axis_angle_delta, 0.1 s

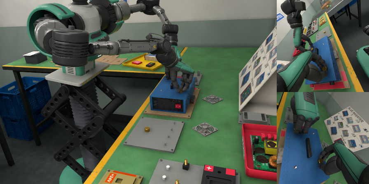R 487 -42 89, 0 -1 -100, 63 78 0, 8, tips 13 35 123, 25 59 125, 6 57 124, -10 41 57, -22 42 51. L 404 99 87, 1 1 -100, -29 96 1, 9, tips 17 -35 124, 24 -61 126, 5 -57 124, -10 -43 56, -22 -41 51. Base. Camera 681 -938 492, -36 84 -41, 93 36 -8

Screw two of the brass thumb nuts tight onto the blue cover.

right position: -0.1 0.0 0.2; rotation: 0.00 0.00 -1.00 10.0; gripper: 0.0; thumb: 0.7 2.1 -0.8; index: -0.3 -1.2 -0.5; middle: -0.1 -0.9 -0.4; ring: -0.1 0.1 -0.1; little: 0.1 -0.1 0.1
left position: -0.1 -0.1 0.0; rotation: 0.00 0.00 -1.00 10.0; gripper: 0.0; thumb: -0.5 -2.3 -1.0; index: -0.2 1.5 -0.6; middle: 0.0 0.7 -0.3; ring: 0.0 0.0 0.0; little: 0.0 0.0 0.0
base: 0.0 0.0 0.0
